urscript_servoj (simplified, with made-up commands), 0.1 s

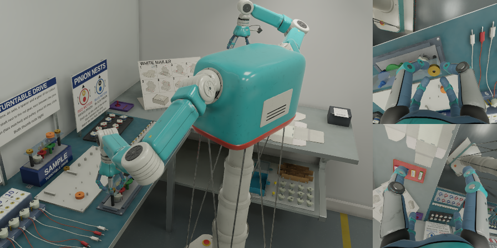R joints 58 88 -27 120 110 -109 -39, 340 -375 443, 1 1 -100, 0 100 1, 126, tips 0 -73 123, 72 0 123, 0 72 123, -72 0 123. L joints -26 64 2 119 59 -80 -17, 220 497 90, 0 0 -100, -82 57 0, 33, tips 0 23 123, 23 0 123, 0 -24 123, -24 0 123. Torso joints 562. Base. Camera -705 1066 925, 62 -64 -46, -70 -71 5
right: servoj([1.0162, 1.5394, -0.4775, 2.0894, 1.9267, -1.9004, -0.6782])
right: rq_move(0)
right: set_thumb([0.000, -0.073, 0.123])
right: set_index([0.072, 0.000, 0.123])
right: set_middle([0.000, 0.072, 0.123])
right: set_ring([-0.072, 0.000, 0.123])
left: servoj([-0.4528, 1.1184, 0.0288, 2.0781, 1.0215, -1.4034, -0.2917])
left: rq_move(188)
left: set_thumb([0.000, 0.023, 0.123])
left: set_index([0.023, 0.000, 0.123])
left: set_middle([0.000, -0.024, 0.123])
left: set_ring([-0.024, 0.000, 0.123])
set_torso([0.562])
set_base([0.000, 0.000, 0.0000])

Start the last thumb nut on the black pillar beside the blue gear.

right: servoj([1.0172, 1.5374, -0.4787, 2.0880, 1.9255, -1.9014, -0.6781])
left: servoj([-0.4087, 1.1343, 0.0737, 2.0923, 1.0668, -1.4710, -0.1780])
left: rq_move(203)
left: set_thumb([0.000, 0.019, 0.123])
left: set_index([0.018, 0.000, 0.123])
left: set_middle([0.000, -0.020, 0.123])
left: set_ring([-0.020, 0.000, 0.123])
set_base([0.000, 0.000, -0.0002])
